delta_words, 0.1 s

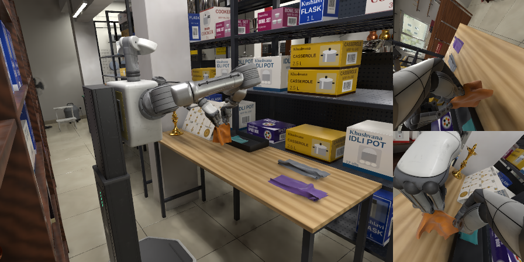R 165 405 1542, -4 100 -2, -48 0 88, 0, tips 18 44 133, 18 59 134, 7 49 68, -11 46 60. L 103 406 1502, 38 89 25, -54 0 84, 0, tips 17 -43 136, 18 -58 136, 7 -49 68, -11 -47 61. Base. Camera 597, -2 28 96, 100 6 0

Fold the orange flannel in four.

R right 2 up 5 away 3t501513495i502487495m500500500r500499501 L right 2 up 6 away 3t502487496i501509497m500501500r500501500 B500500500
